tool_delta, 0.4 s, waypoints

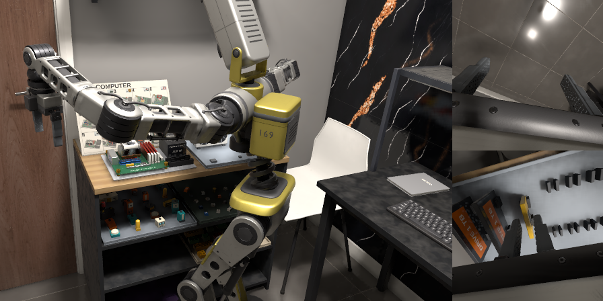R 123 733 1982, 0 100 0, 45 0 -90, 20. L -444 466 1053, 0 100 0, 69 0 -72, 110. Base. Camera 798, 3 41 91, 100 -7 0

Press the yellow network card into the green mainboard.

R500500517501499499500 L499500500500500501500 B500500500
